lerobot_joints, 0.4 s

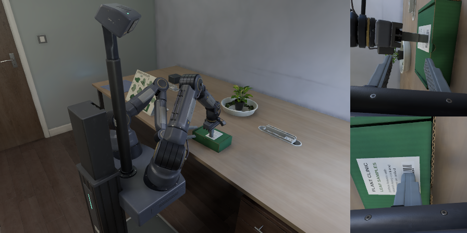R joints -37 62 -32 79 16 41 -83, 569 -26 75, 15 7 -99, -99 -1 -15, 0. L joints 2 73 28 135 4 -103 44, 446 10 135, 96 -22 -17, -17 4 -99, 50. Torso joints 484. Base. Camera -433 -759 848, 61 65 -46, 73 -68 0
{"right_j1.pos": -37.1, "right_j2.pos": 62.3, "right_j3.pos": -32.3, "right_j4.pos": 79.1, "right_j5.pos": 15.7, "right_j6.pos": 41.3, "right_j7.pos": -82.9, "right_grip.pos": 0, "left_j1.pos": 2.3, "left_j2.pos": 73.3, "left_j3.pos": 27.6, "left_j4.pos": 135.1, "left_j5.pos": 3.8, "left_j6.pos": -102.9, "left_j7.pos": 44.3, "left_grip.pos": 45, "t1.pos": 483.7, "forward.pos": 0.0, "left.pos": 0.0, "turn_left.pos": 0.0}

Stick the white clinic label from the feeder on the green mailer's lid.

{"right_j1.pos": -37.7, "right_j2.pos": 58.8, "right_j3.pos": -32.8, "right_j4.pos": 78.4, "right_j5.pos": 14.1, "right_j6.pos": 45.6, "right_j7.pos": -82.4, "right_grip.pos": 0, "left_j1.pos": 2.3, "left_j2.pos": 73.2, "left_j3.pos": 27.8, "left_j4.pos": 135.4, "left_j5.pos": 3.9, "left_j6.pos": -103.2, "left_j7.pos": 44.2, "left_grip.pos": 45, "t1.pos": 483.2, "forward.pos": 0.2, "left.pos": 0.1, "turn_left.pos": 0.0}
